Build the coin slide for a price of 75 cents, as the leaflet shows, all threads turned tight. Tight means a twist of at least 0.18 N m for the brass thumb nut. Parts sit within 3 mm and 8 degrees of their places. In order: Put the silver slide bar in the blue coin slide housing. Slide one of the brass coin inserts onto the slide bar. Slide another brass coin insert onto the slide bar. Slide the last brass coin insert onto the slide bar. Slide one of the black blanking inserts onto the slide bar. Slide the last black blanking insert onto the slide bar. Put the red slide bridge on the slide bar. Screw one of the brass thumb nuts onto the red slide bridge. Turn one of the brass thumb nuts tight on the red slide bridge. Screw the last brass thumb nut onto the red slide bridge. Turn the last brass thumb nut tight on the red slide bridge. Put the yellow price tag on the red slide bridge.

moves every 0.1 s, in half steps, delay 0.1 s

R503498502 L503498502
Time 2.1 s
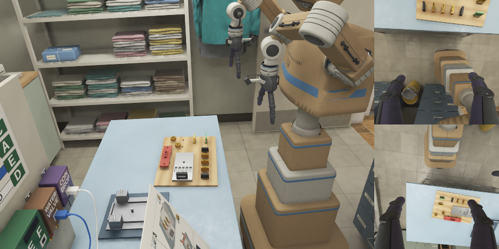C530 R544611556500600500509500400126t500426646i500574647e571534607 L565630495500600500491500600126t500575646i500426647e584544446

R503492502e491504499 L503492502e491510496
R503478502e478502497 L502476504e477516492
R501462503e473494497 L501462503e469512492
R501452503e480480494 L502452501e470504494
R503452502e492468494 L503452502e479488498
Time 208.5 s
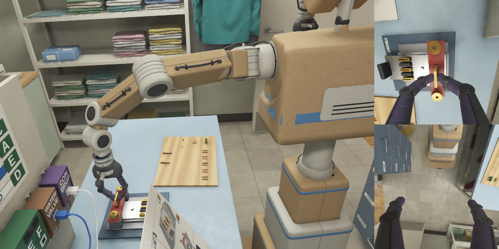C530 R613598555500600500400500490126t500426646i500574647e663527535 L430673435506600500400506500003t500509646i500489647e473569436

Lt500522500i500480500
Li500484500
Lt500508500
hold
hold
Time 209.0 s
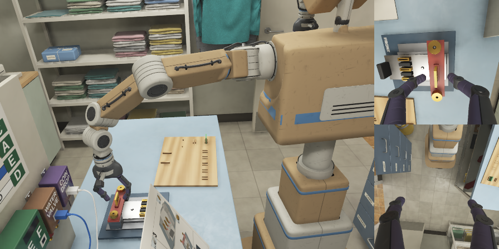C530 R613597556500600500400500490126t500426646i500574647e663527535 L430673435506600500400506500045t500531646i500470647e473569436

hold
L504492498
L504476498
L504460498
L512442501501500503500
L526430505501500506500
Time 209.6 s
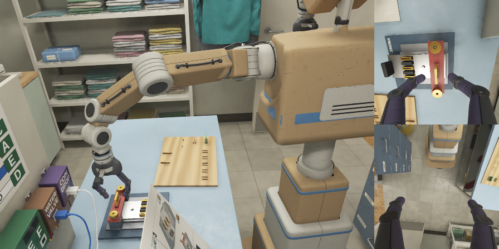C530 R613597555500600500400500490126t500426646i500574647e663527535 L430669435506600500400506500046t500531646i500469647e474566435

L549436513501500506500e540454450
L569452519499500504500
L572470519501500503500
L560482514502500501500
L535490509
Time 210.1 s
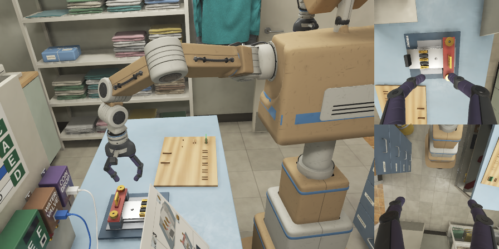C530 R613597555500600500400500490126t500426646i500574647e663527535 L442655439500600499400500500046t500531646i500469647e485554422

L512496503
hold
L503498499500500500500
hold
hold
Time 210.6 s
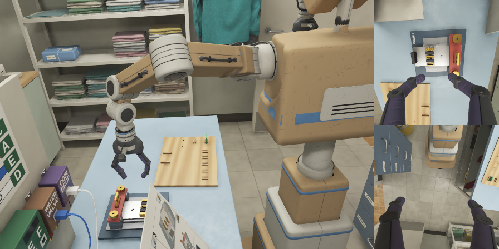C530 R613598556500600500400500490126t500426646i500574647e663527535 L447655440500600500400500500046t500531646i500469647e487553420

L502498497
hold
hold
hold
hold
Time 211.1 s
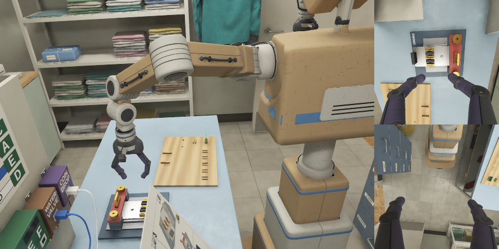C530 R613598555500600500400500490126t500426646i500574647e663527535 L447655440500600500400500500046t500531646i500469647e487553420

hold
hold
hold
hold
hold
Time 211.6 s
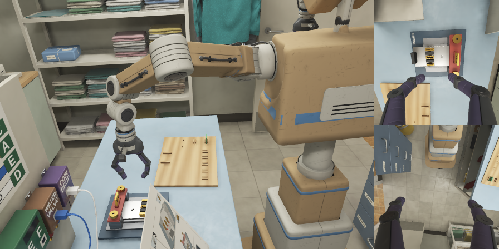C530 R613598555500600500400500490126t500426646i500574647e663527535 L447655440500600500400500500046t500531646i500469647e487553420

done
